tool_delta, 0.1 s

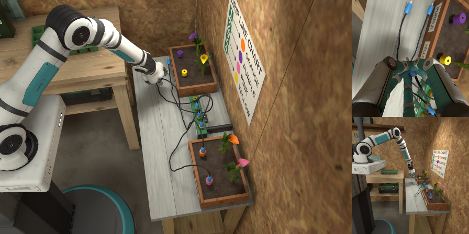R -101 1211 993, 19 89 41, 91 0 -42, 11, tips 0 -10 144, 9 -3 144, 13 9 145, -13 8 145, -9 -3 144. Base. Camera 1342, -2 84 54, 100 2 0

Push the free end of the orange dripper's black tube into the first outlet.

R496528494487499487489t500507496i489503493m487492492r514490491l512504492 B500500500
